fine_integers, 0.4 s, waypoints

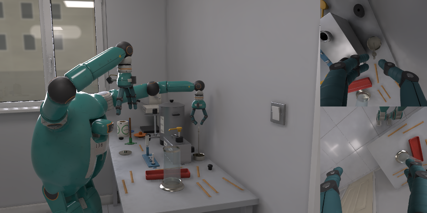R 380 -220 442, 0 0 -100, 0 100 0, 126, tips 0 -75 146, 12 74 147, -12 74 147. L 569 494 248, -1 0 -100, 100 0 -1, 19, tips 0 18 146, 12 -17 146, -12 -17 146. Base. Camera 840 -1266 614, -28 95 -15, 96 28 -2
38009,-21995,44160,-3,31392,25,12610,0,-7489,14558,1152,7364,14674,-1152,7364,14674,56927,49409,24779,-22197,-22157,63,1855,0,1842,14568,1152,-1718,14645,-1152,-1728,14627,0,0,0

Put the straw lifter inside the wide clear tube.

38037,-22017,44143,-2,31393,26,12610,0,-7487,14560,1151,7360,14675,-1152,7360,14675,57890,49276,22379,-22199,-22148,63,1848,0,1837,14573,1152,-1732,14641,-1151,-1740,14622,3,-4,-2
